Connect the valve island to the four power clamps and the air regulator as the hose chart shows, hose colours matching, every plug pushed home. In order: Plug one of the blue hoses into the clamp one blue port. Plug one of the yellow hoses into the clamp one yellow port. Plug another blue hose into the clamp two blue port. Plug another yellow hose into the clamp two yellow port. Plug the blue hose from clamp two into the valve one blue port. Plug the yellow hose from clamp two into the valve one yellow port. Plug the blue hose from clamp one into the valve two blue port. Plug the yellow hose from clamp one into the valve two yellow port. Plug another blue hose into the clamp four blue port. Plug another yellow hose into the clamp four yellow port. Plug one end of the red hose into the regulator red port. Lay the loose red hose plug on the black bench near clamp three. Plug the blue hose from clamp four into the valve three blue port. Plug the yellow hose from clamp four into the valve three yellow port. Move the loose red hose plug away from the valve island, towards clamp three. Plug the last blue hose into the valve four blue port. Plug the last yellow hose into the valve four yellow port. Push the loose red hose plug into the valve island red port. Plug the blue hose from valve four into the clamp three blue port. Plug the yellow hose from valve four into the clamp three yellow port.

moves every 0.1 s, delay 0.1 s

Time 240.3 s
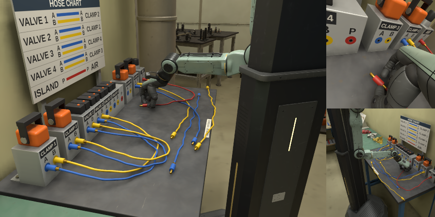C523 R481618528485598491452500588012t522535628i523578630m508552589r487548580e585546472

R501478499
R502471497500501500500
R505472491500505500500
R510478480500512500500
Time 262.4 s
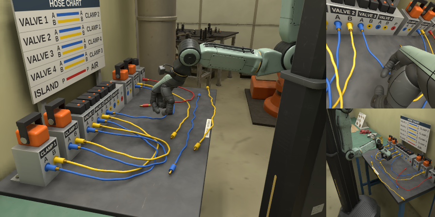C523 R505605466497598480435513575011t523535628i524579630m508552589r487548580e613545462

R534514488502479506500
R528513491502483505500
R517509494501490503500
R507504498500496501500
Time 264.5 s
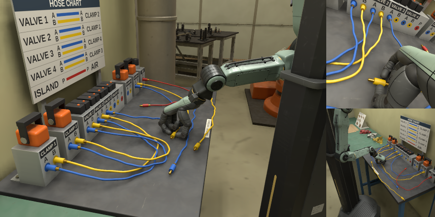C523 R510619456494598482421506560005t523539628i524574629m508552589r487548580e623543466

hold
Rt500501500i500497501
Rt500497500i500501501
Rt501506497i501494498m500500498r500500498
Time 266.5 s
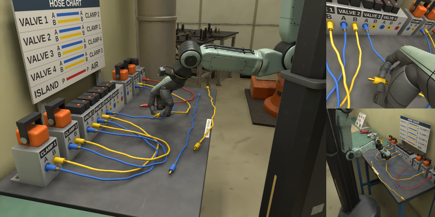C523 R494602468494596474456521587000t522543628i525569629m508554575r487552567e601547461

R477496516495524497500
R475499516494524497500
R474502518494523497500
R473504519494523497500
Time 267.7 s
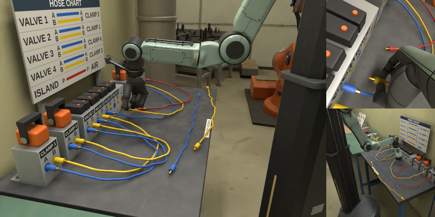C523 R462608486473590465534543584000t522543628i525569629m508554575r487552567e556539467

R487503504
R492502502
Rt504520490i504480488
Rt503516493i503484491m500500499r500500499
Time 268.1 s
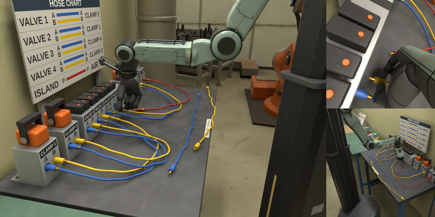C523 R458609487473590465535543583000t522543628i525569629m508554575r487552567e552537467

Rt502512495i502487494m500501498r499501498
Rt502509496i502490495m500501499r499500499
R499499501500502499500
R497499501500505498500m500499501r500500501
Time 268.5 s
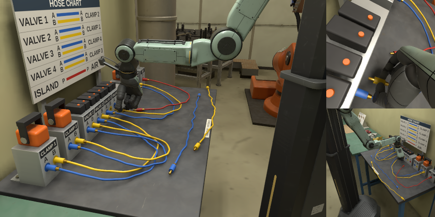C523 R458609487472590466535543583001t523542629i525569630m508555574r486552566e552537467

hold
R500499500500501499500
hold
hold
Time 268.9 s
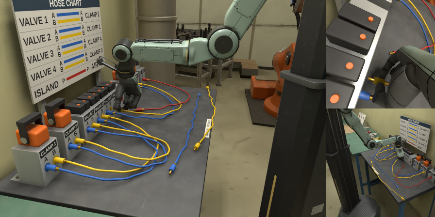C523 R458608488473590467539542582000t523542629i526569630m508554575r486553567e550536467

R498499501499502499500
R496499502499503497500
R494499502
R495500501
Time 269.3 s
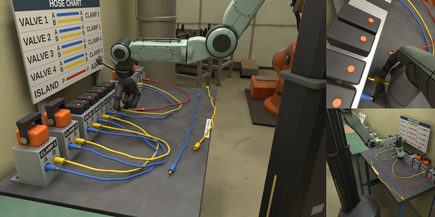C523 R457608488474591467543542580000t523542629i526569630m508554575r486553567e546534468

R496500501
R496499501
R496499501
R496500501
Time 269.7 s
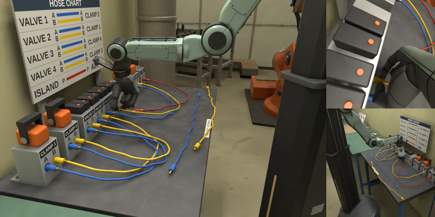C523 R455608489474591467543542580000t523542629i526569630m508554575r486553567e544533468

hold
Rt503511495i501488493m500500501r500499501
Rt503513494i501486492
Rt503516492i502484490
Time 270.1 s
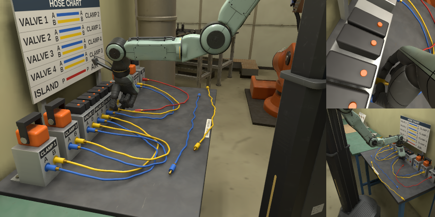C523 R454608489474591467543542580000t523542629i525569630m508554575r486552567e544532469

Rt504518491i504483489
R498500501499501500500t504520489i504481487
R495500501t505522488i505479486
R492499502500502499500
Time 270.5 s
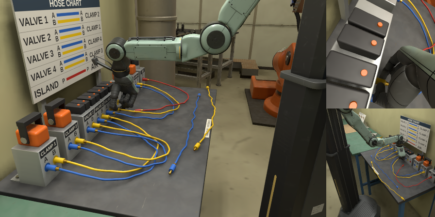C523 R454608489474590466543542580000t522543628i525569630m508554575r486552568e543532469

R490499502500502499500
R489499503499502499500t505522488
R488498503499502500500
R486498503500502500500
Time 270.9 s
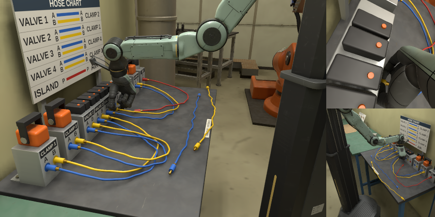C523 R452608489475591466546542578000t520543628i524569630m508554575r486552568e539529470

R485498504500501500500t505522487i504479487
R486498503
hold
hold
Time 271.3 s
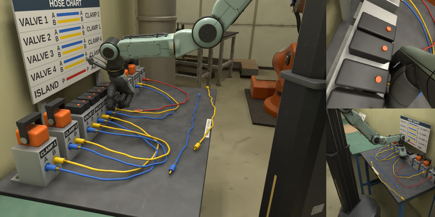C523 R450608490475591467548542577000t517545627i525570630m508554575r486552568e536527470

R492497502
R498499501
R504500499
R504500499
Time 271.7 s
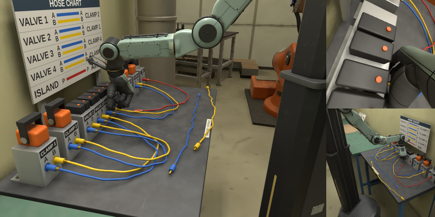C523 R450608490474591467547542577000t518544627i526569630m508554575r486552568e538529470

Rt507519489i503481488r500500499
Rt506517491i502483490
Rt506518490
Rt507520489i504480488
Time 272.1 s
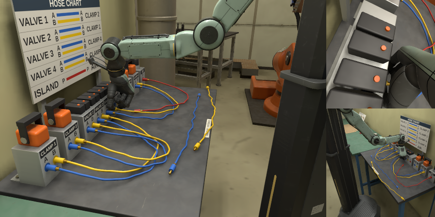C523 R450608489474591467547542578000t518544628i525569630m508554575r486552567e538529470

Rt507521488i504479487
R501499500500500500500
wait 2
R501500500
Rt506518490i504482489
Rt502508496i501492496
Rt501500500i501500500
Rt500499500
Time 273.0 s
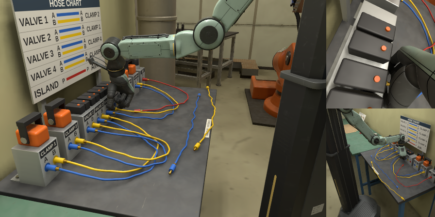C523 R450608490474591467547542578000t517543628i524569630m508554575r486552567e538529470

R501500499i500501500
Rt501500500
Rt500498500i499502500
Rt501494500i499506499m500499503r500499503
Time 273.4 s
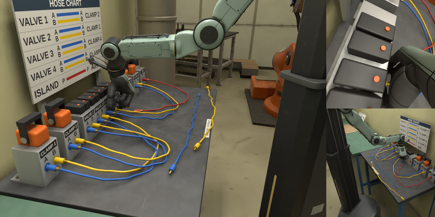C523 R450608489474591467547542578003t518541628i524572631m508554576r486552567e538529470

Rt503491501i499508500m500498508r501497507
Rt504494501m500498509r501497508
Ri499502500m500499508r500498508
Rt503500500m500501506r500500506
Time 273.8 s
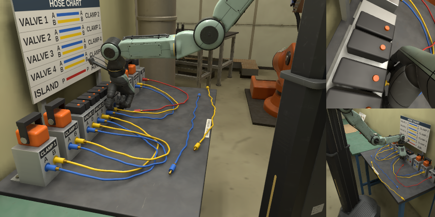C523 R451608489474591466547542578012t520534629i523579630m508552586r487548576e538529470

Rt503500500i500499500
Rm500501503r500500502
Rt503499500r500500501
R499499501
R504493503t503499501
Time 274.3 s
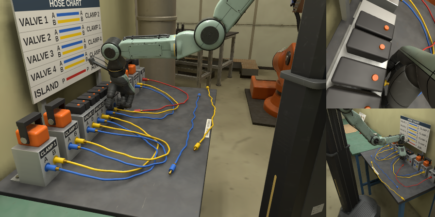C523 R451608489474591467546542578012t521535628i523578630m508553589r487548579e539529469

R510485505t503499501
R516484509503498499500
R522487513507493498500t499500500
R527491517511488498500
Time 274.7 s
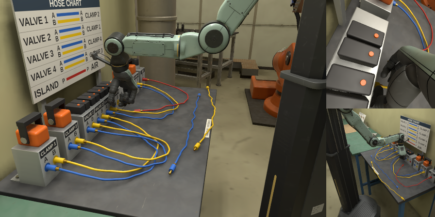C523 R456603492476592469545539581013t524534629i523578630m508553589r487548579e546534469

R531495520514485498500
R531500520516484498500
R530504519517484499500
R528511518516485501500
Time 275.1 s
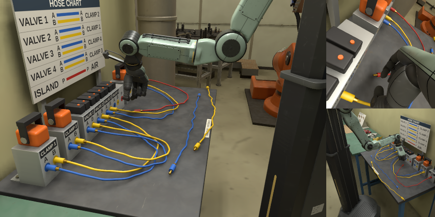C523 R471602503484598487522516596012t523534629i523578630m508553589r487548579e563541466

R527517517513488502500
R523519514510491501500
R516517510507493501500
R509511506504496501500
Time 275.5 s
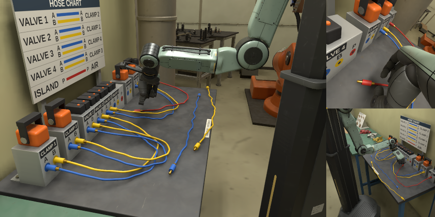C523 R480608509483599499508502600012t523534629i523578630m508553589r487548579e577545464

hold
hold
hold
R493505501498500500500
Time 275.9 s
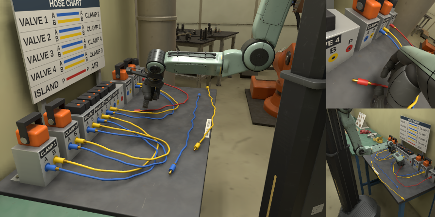C523 R482610510483598501506500600012t523534629i523578630m508553589r487548579e578545464

R486510501497499500500
R484512501496498500500
R485513500496497500500
R489513500497498501500
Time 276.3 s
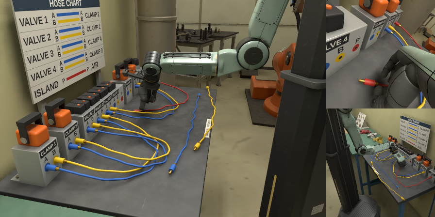C523 R475615510483598495503506600012t523534629i523578630m508553589r487548579e572544466

R495511500
R499510500
R500509500500500500500
R500506500
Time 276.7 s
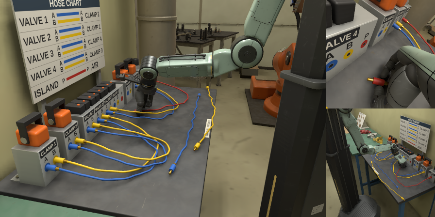C523 R473619510482598494503506600012t523534629i524577629m508553589r487548579e569543466

hold
Rt499504500i500498502
Rt499505500i500497502
hold
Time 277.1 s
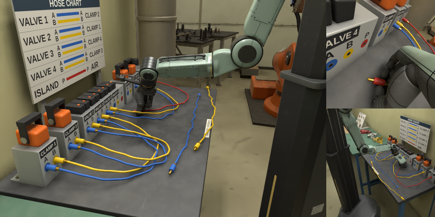C523 R473619510482598494503506600010t522536629i524576629m508553589r487548579e569543466

Rt500503500i500497501
Ri500497501
Ri500497501
Rt500502500i500497501
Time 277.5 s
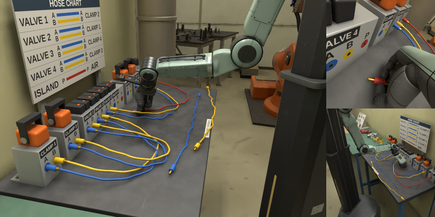C523 R473619510482598494503506600004t522540628i524572629m508553589r487548579e569543466

Rt501505497i501495498m500500499r500500499
Rt502514493i502487494m500499496r500500496
Rt503520488i504482489
Ri503483491m500500496r500500496
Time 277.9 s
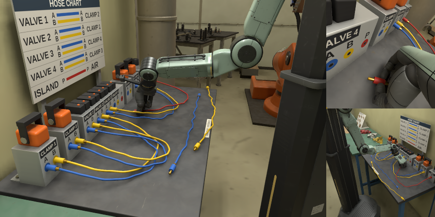C523 R473620510482598494503506600000t523542627i525569628m508552586r487549576e569543466

Rt503520489i504481490m500500496r500500497
Rt502520490m500500496r500500497
Rm500500496r500501497
Rm500500496r500501497
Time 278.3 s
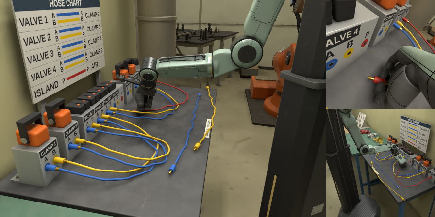C523 R473620510482598494503506600000t523542627i525569628m508552581r487549572e569543466

R501500500
R502491501m500500497r500501497
R504483507500497500500m500501497r500501497
R509480519502491500500t502516492i503485492
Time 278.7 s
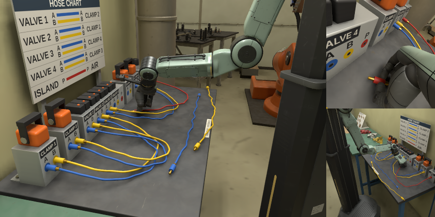C523 R474617511482598494502507600000t522542627i525569629m508552578r487550569e571544466

R515485529503486500500t501512494i502488494m500501498r500501498
R517495534503483501500t501509496i502491496m500501498r500502498
R516504533503483501500t501512494i502488494m500501499r500501499
R512509525503487501500t502515493i503486493
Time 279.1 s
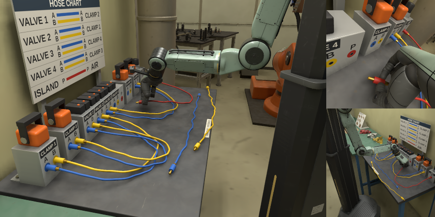C523 R481613525484598494477502597001t522542628i524569629m508554575r487552566e580545467

R507511515503492501500t502517491i503484491
R503513506t503519489i504482489r500500501
R501512501t503521488i502481488
Rt503518490i501483490
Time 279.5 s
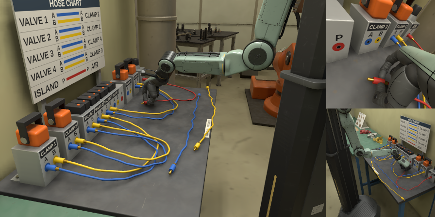C523 R483618529483598495470500595000t522542628i525569629m508554575r487552567e582546468

R500502500500500500500t502514493i503487493m500500499r500501499
Rt502510495i502491495m500501498r500501498
Rt501508496i500492496m500500499r500500499
Rt501507497i500493497
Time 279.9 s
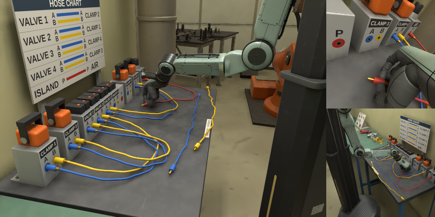C523 R483619529484598495470500595001t523541628i525569629m508555574r487553566e581546468

Rt500503499i501497499
Rt500501500i502500500
Rt500500499i501500500
Rt500500499i501501499
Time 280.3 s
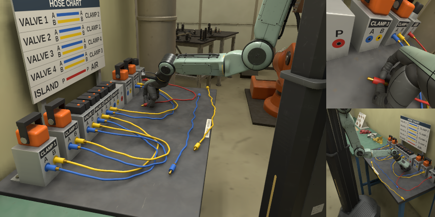C523 R483619529483598495470500595003t523540629i526570630m508554574r487552566e581546468

Rt500499499
Rt500498500i500503500
Rt500493501i499507500m500499504r500499504
Ri498507501m500499507r500497507
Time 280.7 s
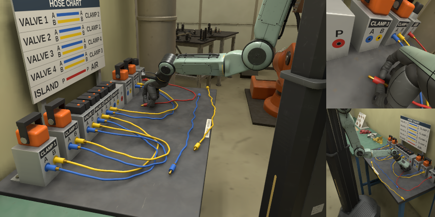C523 R483619529483598495470500595006t523539628i527572630m508554574r487552566e581546468

Rt499497501i497505501m499501509r500497508
Rm500500507r500498508
Rm500500507r500499506
Rm500499505r500500504
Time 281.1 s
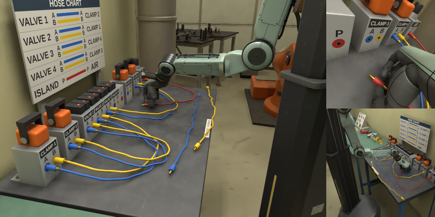C523 R483619529483598495470500595012t522534629i524578631m508553585r487548577e581546468

Rm500499505r500500502
hold
R500499500r500500501
R500491500
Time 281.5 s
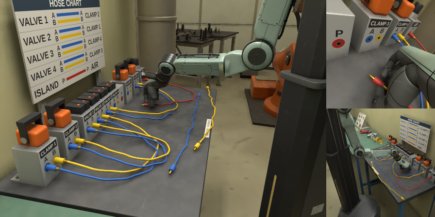C523 R483619529483598495470500595012t522534629i524578631m508552589r487548579e582546468

R501481499
R502473494500498500500
R503470486500496500500
R507477469500492500500
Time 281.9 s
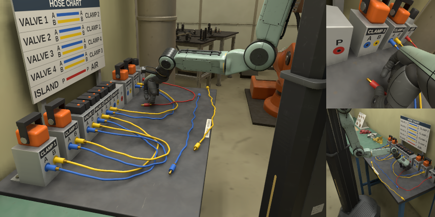C523 R483609528483598495468499595012t522534629i524578631m508552590r487549580e585546466

R511487454500488500500
R512492447499486500500
R512493444499485499500
R512495444499485499500
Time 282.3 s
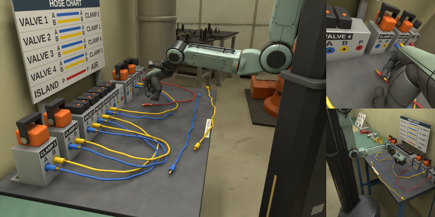C523 R489602504485599492449499586012t522534629i524578631m508552590r487549580e599547460

R512496445499485500500
R513497445499484500500
R513498444499484500500
R512500443499484500500
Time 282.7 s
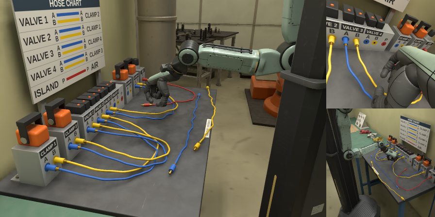C523 R494601480487599490431499572012t522534629i524578631m508552590r487549580e611546460

R512501444498484500500
R512503444498484500500
R512505444498484500500
R512507444499484500500
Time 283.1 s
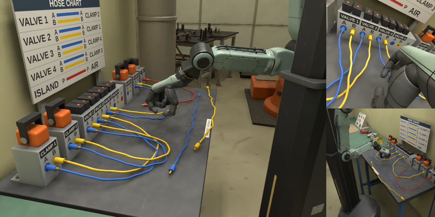C523 R499601458490599487417499556012t522534629i524578631m508552590r487549580e618544465

R513509445499484499500
R512510445498485499500
R511511446498486500500
R510511451499487500500
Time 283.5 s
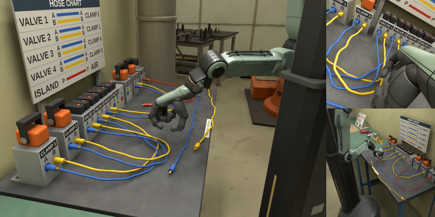C523 R504605433493599485407499536012t522534629i524578631m508552590r487549580e616544471

R510511457499489499500
R508510466498491499500
R506508475498493499500
R503504486499496500500
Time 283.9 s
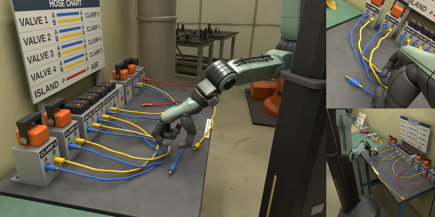C523 R509610415496599484402500521012t522534629i524578631m508552590r487549580e611545472

R501502495
hold
R500500500
R500500499
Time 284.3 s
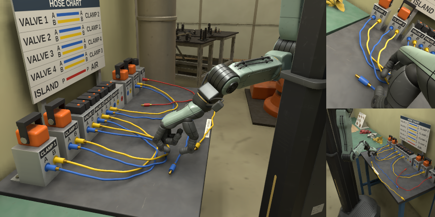C523 R509610414496599483402499519012t522534629i524578631m508552590r487549580e611545472

R499504494500499499500
R498509488500498499500
R497512485500497500500
R497513485500497500500
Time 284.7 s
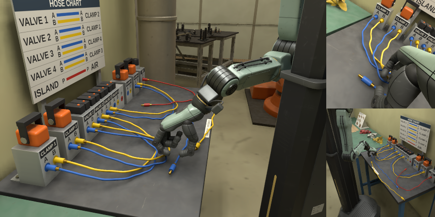C523 R508613409497599483401500517012t522534629i524578631m508552590r487549580e608546470

R498513489
R499512494
R500511498499500500500
R500509500
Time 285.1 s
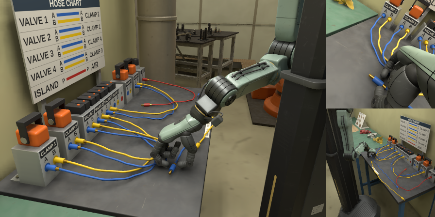C523 R507619406498599483401500515012t522534629i524578631m508552590r487549580e605546469

R500506501
hold
Rt500502500i500497500
Rt500504501i500495501
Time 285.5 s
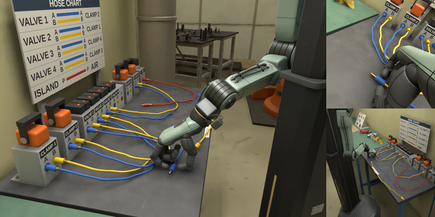C523 R507619406497598482401500515011t522535628i524578630m508552590r487549580e605546469

hold
Ri500496501
Rt500502501i500495501
hold
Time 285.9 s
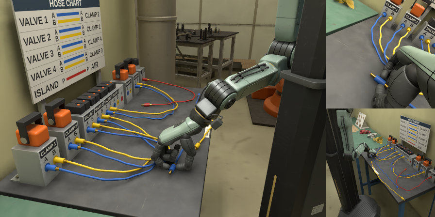C523 R507619406497598482401500515004t522539628i524572630m508552590r487549580e605546469

Rt500497500i500500501
Rt500505497i501494496m500500498r500500499
Rt502514493i503486492m500499496r500500496
Rt503522489i504481488
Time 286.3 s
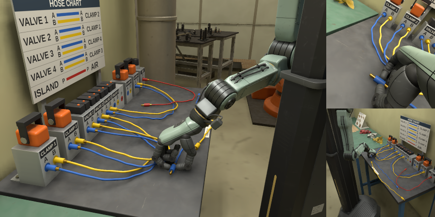C523 R507620406497598482401500515003t522539627i525569629m508552589r487549579e605546469

Rt503519491i504482490m500500496r500500496
Rt503520491i504481490m500500496r500500497
Ri504481490m500500496r500500497
Rm500500496r500501497
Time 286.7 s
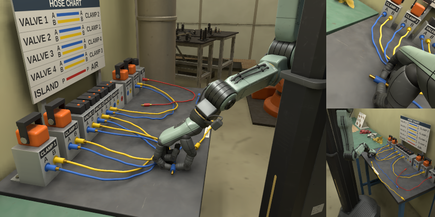C523 R507620406497598482401500515000t522541626i525568629m508552583r487549574e605546469

hold
R500499501i504481489m500500496r500501497
R499490503500501500500
R494480509500505500500i504482489m500501497r500501497
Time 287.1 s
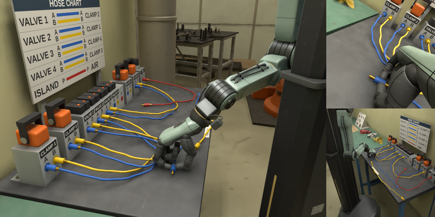C523 R507619406497598483401500516000t522541627i525568630m508552579r487550571e605546469

R486474519500512499500t503515493i503486491m500501497r500501497
R479474528499518498500t503511495i502489494m500501497r500501497
R472475535499522498500m500501498r500501498
R467479541500524499500t503514494i502487492
